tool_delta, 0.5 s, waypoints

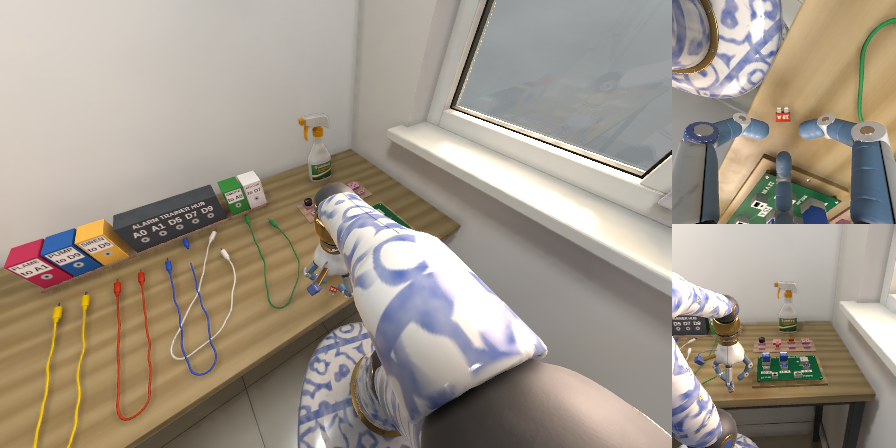R -3 500 279, -1 100 1, -57 -1 82, 36, tips 0 -26 133, 23 13 133, -23 13 132. Camera 1398, 0 73 69, 100 0 0

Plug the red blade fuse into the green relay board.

R499501531500500497501t500500500i500500500m501500500
